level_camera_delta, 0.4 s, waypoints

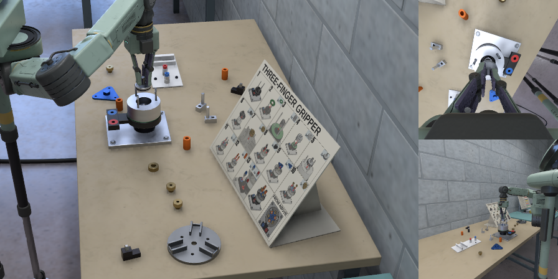R -162 960 1638, 0 100 0, -90 0 -43, 10. Base. Camera 1139, 1 58 81, 100 -3 0

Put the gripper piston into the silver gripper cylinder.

R500515500500500500496 B500500500
